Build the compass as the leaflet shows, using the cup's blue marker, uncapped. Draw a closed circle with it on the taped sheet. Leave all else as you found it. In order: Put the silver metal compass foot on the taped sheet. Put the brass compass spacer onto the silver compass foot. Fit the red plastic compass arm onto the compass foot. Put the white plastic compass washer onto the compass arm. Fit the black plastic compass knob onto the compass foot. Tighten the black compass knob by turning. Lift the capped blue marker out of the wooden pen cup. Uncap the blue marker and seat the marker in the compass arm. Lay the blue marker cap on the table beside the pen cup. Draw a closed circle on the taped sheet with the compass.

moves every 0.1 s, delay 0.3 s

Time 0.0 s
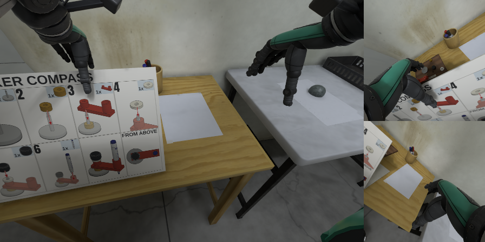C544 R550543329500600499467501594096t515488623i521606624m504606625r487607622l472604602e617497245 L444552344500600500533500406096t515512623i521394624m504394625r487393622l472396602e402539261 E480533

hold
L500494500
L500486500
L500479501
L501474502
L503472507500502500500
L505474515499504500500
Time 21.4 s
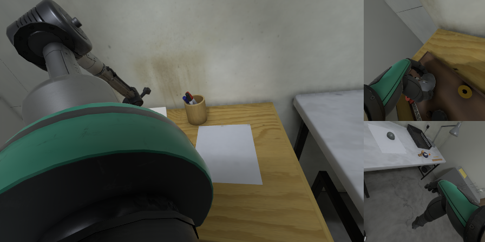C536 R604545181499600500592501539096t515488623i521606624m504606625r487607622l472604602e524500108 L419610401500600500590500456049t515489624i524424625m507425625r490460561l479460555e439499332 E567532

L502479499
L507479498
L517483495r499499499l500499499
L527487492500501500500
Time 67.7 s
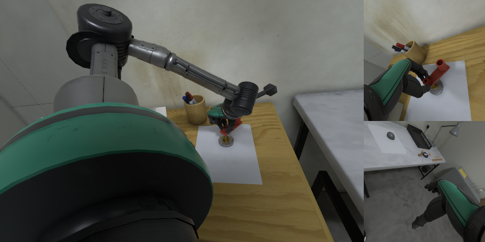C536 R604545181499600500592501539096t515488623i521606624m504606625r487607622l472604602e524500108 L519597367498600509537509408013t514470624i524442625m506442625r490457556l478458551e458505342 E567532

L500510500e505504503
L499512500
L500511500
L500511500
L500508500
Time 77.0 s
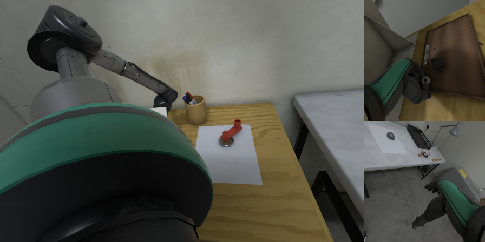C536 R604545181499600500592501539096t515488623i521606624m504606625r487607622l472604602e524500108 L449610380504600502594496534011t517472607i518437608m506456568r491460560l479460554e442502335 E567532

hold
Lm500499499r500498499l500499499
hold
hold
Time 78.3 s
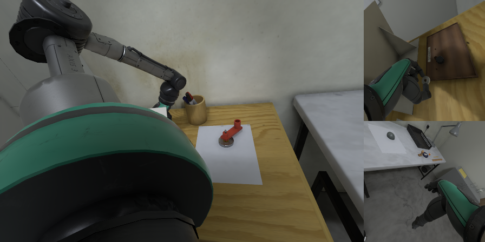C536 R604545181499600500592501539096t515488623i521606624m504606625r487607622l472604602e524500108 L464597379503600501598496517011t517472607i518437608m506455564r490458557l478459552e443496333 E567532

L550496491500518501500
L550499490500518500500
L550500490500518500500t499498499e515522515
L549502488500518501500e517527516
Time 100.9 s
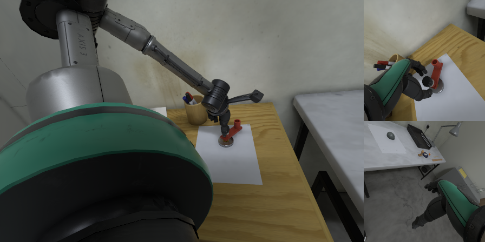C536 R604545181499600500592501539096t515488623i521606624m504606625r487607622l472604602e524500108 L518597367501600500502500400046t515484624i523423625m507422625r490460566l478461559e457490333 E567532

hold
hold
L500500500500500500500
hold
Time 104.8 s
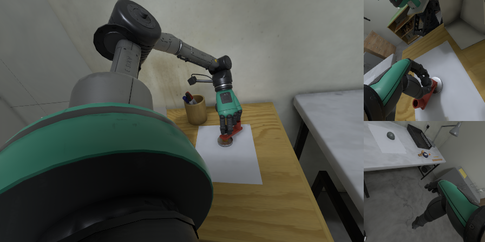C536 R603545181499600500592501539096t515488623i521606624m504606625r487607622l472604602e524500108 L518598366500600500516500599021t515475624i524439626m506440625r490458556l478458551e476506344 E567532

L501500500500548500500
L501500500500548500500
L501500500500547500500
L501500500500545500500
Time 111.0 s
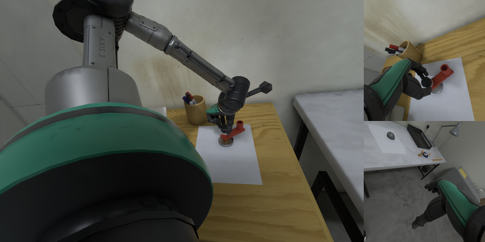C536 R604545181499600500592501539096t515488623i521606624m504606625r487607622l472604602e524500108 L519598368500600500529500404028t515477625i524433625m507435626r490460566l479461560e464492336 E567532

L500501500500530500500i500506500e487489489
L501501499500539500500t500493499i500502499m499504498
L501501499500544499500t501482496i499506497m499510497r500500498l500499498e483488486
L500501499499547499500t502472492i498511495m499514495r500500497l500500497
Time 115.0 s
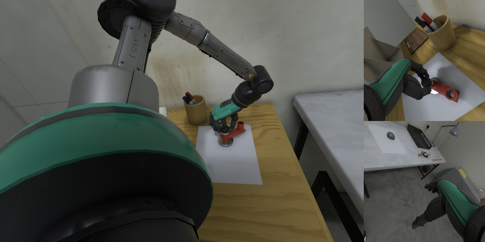C536 R604545181499600500592501539096t515488623i521606624m504606625r487607622l472604602e524500108 L518598367500600500594500467024t515477625i524438626m507438626r490458556l478458551e481496339 E567532

L501500500500465500500t500507500i500490500m500488499r500500503l500501503
L501500500500455500500t500508500i500483500m499483499r500501504
L500500500500449500500t500505500i500486500r500503505l501502506
L500500500500446499500t500501500i500494500m499494500r500501505l500501503
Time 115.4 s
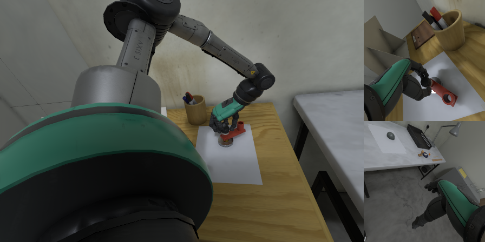C536 R604545181499600500592501539096t515488623i521606624m504606625r487607622l472604602e524500108 L518598367500600500600500499032t515481624i524434625m507433626r490458557l478458551e484499340 E567532

L499500500500445499500m500501500r500501504
L499500500500445500500i500502500r500499503l501501503
L499500500500444500500t500499500r500500502
L500500500500444500500r500500502e468503502
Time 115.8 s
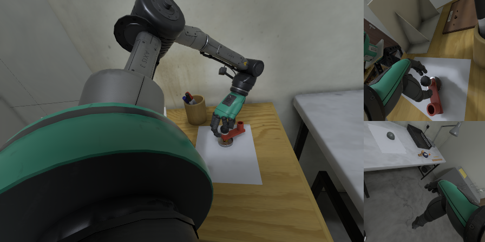C536 R604545181499600500592501539096t515488623i521606624m504606625r487607622l472604602e524500108 L519598367500600500570500571049t515485624i524421625m506421625r490460563l478460556e482506343 E567532

L499499500500445500500l500500502
L499499500501445500500
L500500499501445499500e461487490
L500500499500445499500
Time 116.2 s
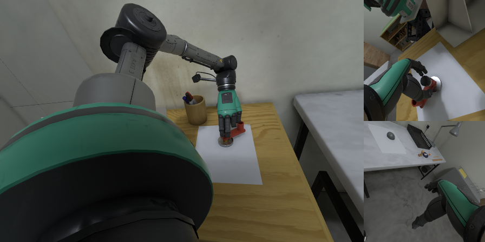C536 R604545181499600500592501539096t515488623i521606624m504606625r487607622l472604602e524500108 L518598367500600500494500600047t515484624i524423625m506422625r490460565l479461559e469508345 E567532

L499499500500444500500
L499499500500444500500
L499499500501444500500
L499500501501445500500
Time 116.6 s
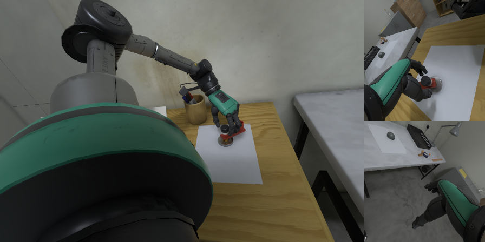C536 R603545181499600500592501539096t515488623i521606624m504606625r487607622l472604602e524500108 L519598367500600500422500562047t515484624i524423625m506422625r490460566l479461560e455500339 E567532

L499500501501445500500
L500500500501445500500
L500499500501445500500
L500499500501445500500
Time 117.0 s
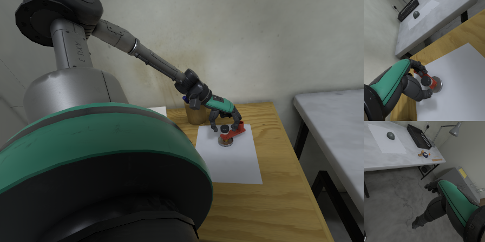C536 R603545181499600500592501539096t515488623i521606624m504606625r487607622l472604602e524500108 L519598367500600499401500483047t515484624i524423625m506422625r490460566l479461560e450489330 E567532

L501499501500445501500
L501500501501445501500e517506512
L501500500501448501500e510519520
L501500499500452501500
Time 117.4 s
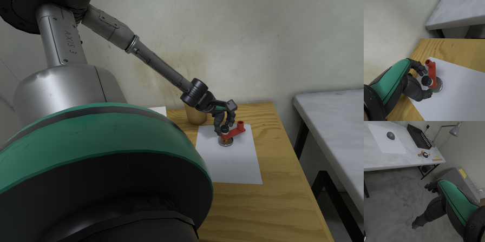C536 R603545181499600500592501539096t515488623i521606624m504606625r487607622l472604602e524500108 L518597367501600499447500415047t515484624i524423625m506422625r490460566l479461560e454484328 E567532

L501500500500460501500
L501500500500471500500e514515512
L502500500500485500500
hold
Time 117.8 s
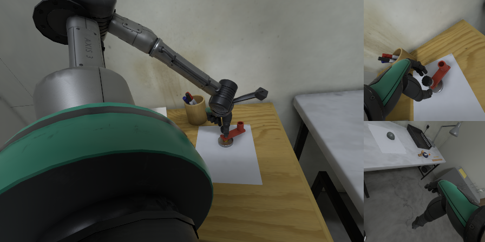C536 R604545181499600500592501539096t515488623i521606624m504606625r487607622l472604602e524500108 L518598367500600500516500401047t515484624i524423625m506422625r490460566l479461560e459493336 E567532

hold
L500500501500500500500
hold
hold
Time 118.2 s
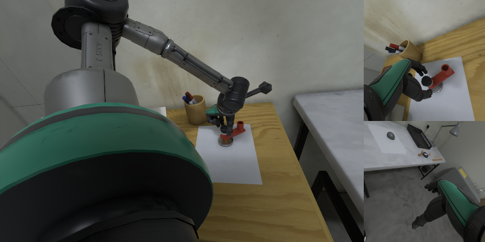C536 R604545181499600500592501539096t515488623i521606624m504606625r487607622l472604602e524500108 L518598367500600500529500404047t515484624i524423625m506422625r490460566l479461560e461494337 E567532

hold
L500499501t500495500i500505500m500505500
L500499502
Li500505500
Lt500496500i500505500m500505500
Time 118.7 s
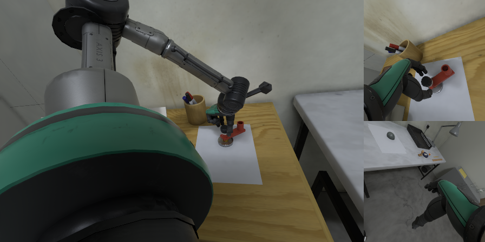C536 R604545181499600500592501539096t515488623i521606624m504606625r487607622l472604602e524500108 L518598367500600500529500404045t515483624i524424625m506423625r490460566l479461560e461495337 E567532

Lt500496500i500505500
L500500500i500505500m500505500
Lt500496500i500505500m500505500
L500500500500502500500t500501500i500505500m500505500
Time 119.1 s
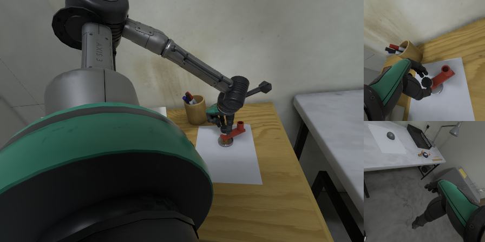C536 R604545181499600500592501539096t515488623i521606624m504606625r487607622l472604602e524500108 L519598368500600500529500404033t515478624i524431625m506430625r490460566l479461560e461495337 E567532

L500500500500510500500i500505500m500505500
L500501501500519500500i500505500m500505500
L500501501500530500500i500505500m500505500
L500501500500539500500i500506500m500505500e487483485
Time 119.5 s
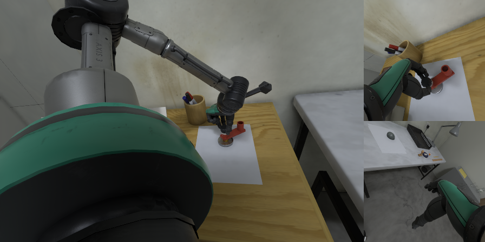C536 R604545181499600500592501539096t515488623i521606624m504606625r487607622l472604602e524500108 L519598368500600500523500403027t515478624i524436625m506435625r490460566l479461560e460494337 E567532

L501501499500544499500t500493499i499503499m500501499
L501502498500547499500t501481496i498506497m500505497r500500498l500500498
L500503498500548500500t502471492i498511495m499509495r500500497l501500497
L499502499500548500500t503471491i498514495m499512495
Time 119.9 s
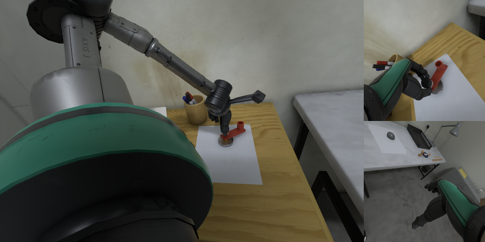C536 R604545181499600500592501539096t515488623i521606624m504606625r487607622l472604602e524500108 L519598368500600500470500405025t515479624i524440626m506439625r490460566l479461560e454488331 E567532

L500502500499548500500t503472491i498515495m499513495r500500497l501499497
L500502500499549500500m500514494r500500497
L500503500500549500500i497515494l500500498
L499503500500548500500m499513494r500500497l500500498e504517514
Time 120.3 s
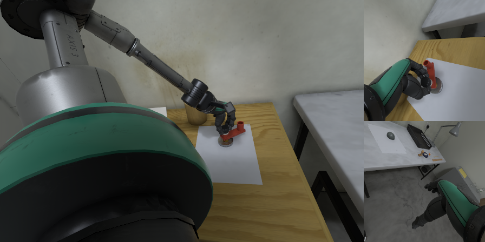C536 R604545181499600500592501539096t515488623i521606624m504606625r487607622l472604602e524500108 L520599368500600500414500448021t515475624i525439625m506439625r490460563l479461557e451487329 E567532

L499503499499548500500
L499503500499548500500r500499497l500499498
L499504500499548500500
L499504500500549500500
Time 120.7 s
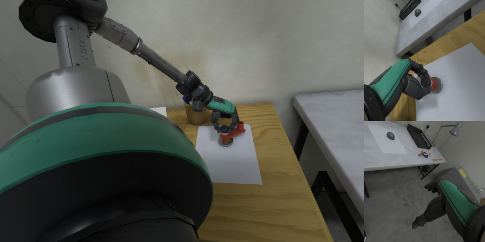C536 R603545181499600500592501539096t515488623i521606624m504606625r487607622l472604602e524500108 L519599367500600500402500519021t515475624i525440625m506439625r490460559l479460554e453492334 E567532

L499504500500549500500r499499499l500499498
L499504501499548501500e523525515
L499504501499548501500e529520512
L500504501500548500500r500499499e532513508
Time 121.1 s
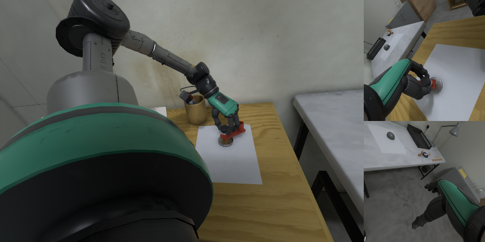C536 R604545181499600500592501539096t515488623i521606624m504606625r487607622l472604602e524500108 L519599367501600501439500580021t515475624i525440625m505439624r490459557l479459552e459502341 E567532

L500504501500548500500
L500504501500548500500
L500504501500548500500
L500504501500548500500
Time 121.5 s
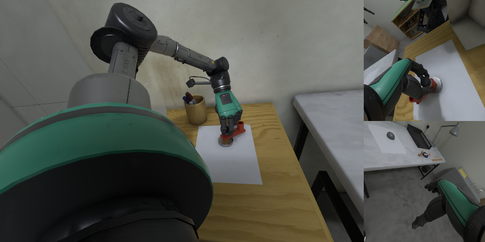C536 R604545181499600500592501539096t515488623i521606624m504606625r487607622l472604602e524500109 L519599367500600500507500600021t515475624i525440625m505439624r490458556l478459551e472508345 E567532

L500504502499549501500
L501504502499549501500t498472491i496517494m501510496r500499499
L501504501500549500500
L501504500500549499500t494472491
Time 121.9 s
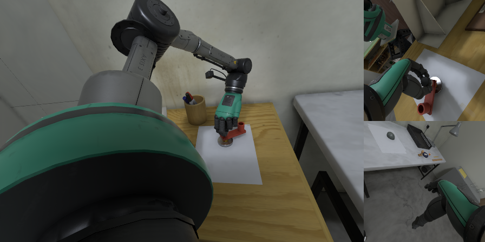C536 R604545181499600500592501539096t515488623i521606624m504606625r487607622l472604602e524500109 L518599367500600500571500571021t520475624i525439625m505441624r490458556l478459551e483506343 E567532

L501504500499547500500
L501504500499543500500t492472490
L501505500500535500500
L502505499500527500500
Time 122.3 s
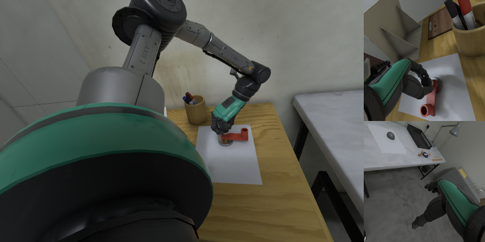C536 R604545181499600500592501539096t515488623i521606624m504606625r487607622l472604602e524500109 L518599368500600500600500507021t521476624i523439626m506441624r490457556l478459551e485500340 E567532

L501504499499515500500t492471490i498516494m499509496
hold
hold
hold
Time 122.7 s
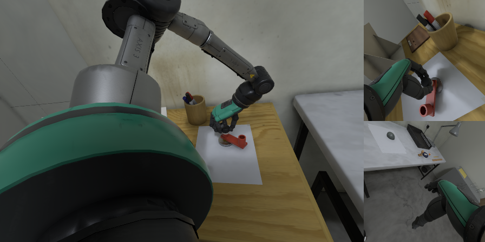C536 R604545181499600500592501539096t515488623i521606624m504606625r487607622l472604602e524500109 L518599368500600500595500469022t519476624i523439626m506440624r490457556l478459551e483496339 E567532

hold
Lt497472491i498515494m500512495
hold
hold
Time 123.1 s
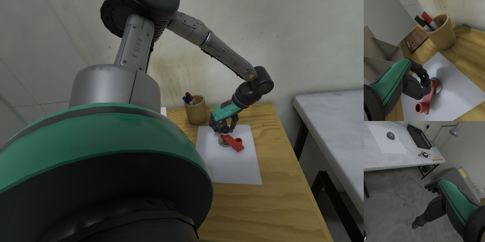C536 R604545181499600500592501539096t515488623i521606624m504606625r487607622l472604602e524500109 L518599368500600500595501468021t514475624i523440625m505439625r490457556l478459551e483496339 E567532

hold
L501504499500501499500t499481495i499509497m500508497
Lt500495499i500502499m500502499
Lt500501500i500499500m500499500
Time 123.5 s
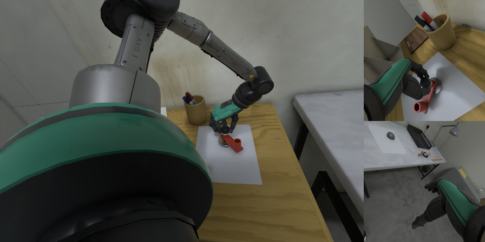C536 R604545181499600500592501539096t515488623i521606624m504606625r487607622l472604602e524500108 L518599368499600500595501468021t512476624i523440625m506439625r490457556l478459551e483496339 E567532

Lt500501500i499498500m500499500
Lt500502500i499498500m500498500
L501502500t500502500i500498500m500497500
L501493500t501505500i500490500m500491500r500501502l500501501
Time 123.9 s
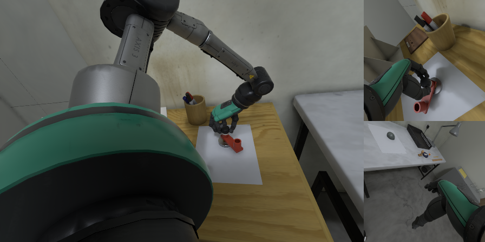C536 R604545181499600500592501539096t515488623i521606624m504606625r487607622l472604602e524500108 L518599367500600500594500467025t513478624i524439625m505438625r490457556l478459551e483496338 E567532

L500484499t501509500i500485500m500485500r500503503l500502505
L500475499t502508500i500485500m501486500r500502506e485494498
L500470500t501503500r500501504e482495499
L500468500t501500500e485493497
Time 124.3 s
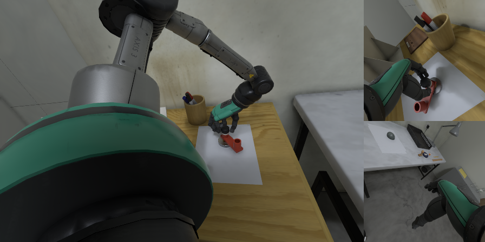C536 R604545181499600500592501539096t515488623i521606624m504606625r487607622l472604602e524500108 L518597367500600500594500467039t513483624i523430625m506429625r490458557l478460552e481495338 E567532

L500469500r500500502l501500502
L500474500
L500479500r500500502
L500489500r500500502l500500502
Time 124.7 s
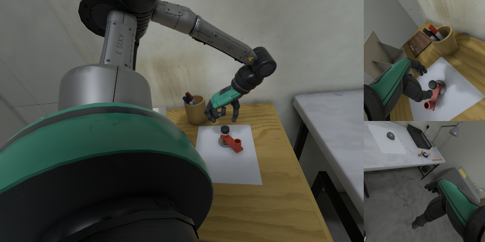C536 R604545181499600500592501539096t515488623i521606624m504606625r487607622l472604602e524500108 L518583367501600500594500467051t515486624i524421625m506420625r490459561l478461556e474491336 E567532

L500497500r500500502
Lr500500502l500500502
Lr500500502
B500500501
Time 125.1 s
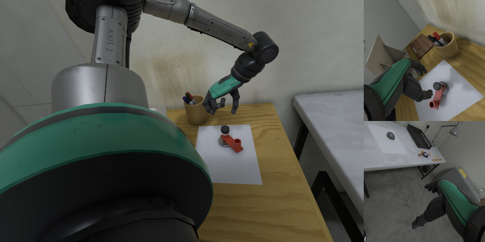C536 R604545181499600500592501539096t515488623i521606624m504606625r487607622l472604602e524500108 L518578367500600500594500467051t515486624i524421625m506420625r490459564l478461559e472489335 E567532

B500500511
B500500528
B500500545
B500500554
B500500556
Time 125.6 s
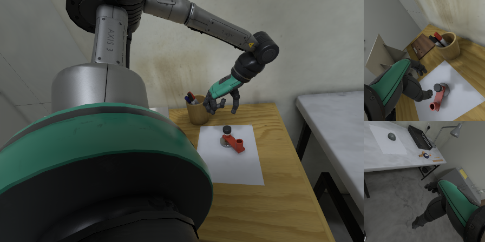C536 R604545181499600500592501539096t515488623i521606624m504606625r487607622l472604602e524500109 L518578367500600500594500467051t515486624i524421625m506420625r490459566l478461560e472489335 E567532

B500500550
B500500535
B500500516
hold
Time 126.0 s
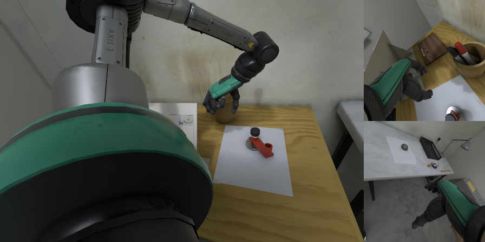C536 R604545181499600500592501539096t515488623i521606624m504606625r487607622l472604602e524500108 L518578367500600500594500467051t515486624i524421625m506420625r490459566l478461560e472489335 E567532

hold
hold
hold
L500489505502505499500t500498500i500502500m500502500
